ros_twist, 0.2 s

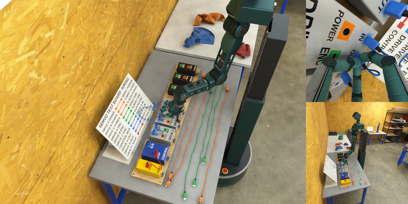R 397 250 89, 67 3 -74, 74 1 67, 5, tips 0 0 143, 13 8 150, -14 8 150. Base. Camera 43 1266 1556, 24 -58 -78, -94 -32 -5

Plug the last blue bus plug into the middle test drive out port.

twist: {linear: {x: -0.016, y: 0.000, z: 0.040}, angular: {x: 0.00, y: 0.00, z: 0.00}}
gripper: {position: 0.000}
thumb: {thumb_x: 0.000, thumb_y: -0.062, thumb_z: 0.052}
index: {index_x: 0.150, index_y: 0.085, index_z: 0.155}
middle: {middle_x: -0.150, middle_y: 0.085, middle_z: 0.150}
cmd_vel: {linear: {x: 0.000, y: 0.000}, angular: {z: 0.00}}
